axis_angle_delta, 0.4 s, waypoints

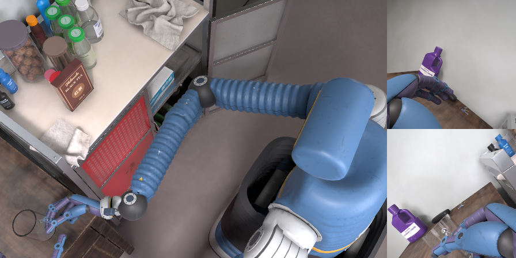R 585 544 958, 21 98 -6, 98 -21 1, 0, tips 25 40 144, 16 45 136, 8 56 143, -9 29 61. L 508 586 1169, 78 -52 -34, -57 -82 -3, 116, tips 15 27 139, 23 -111 142, 6 -111 142, -11 -111 137. Camera 150 465 2085, 24 -33 -91, -81 -58 0

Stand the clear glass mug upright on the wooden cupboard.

right position: -1.1 -0.7 -2.4; rotation: -0.21 0.85 0.48 0.4; thumb: 0.0 -0.2 0.0; index: 0.3 -1.6 -0.8; middle: -0.3 -0.9 -0.2; ring: 0.0 0.0 0.0
left position: 0.1 0.0 0.0
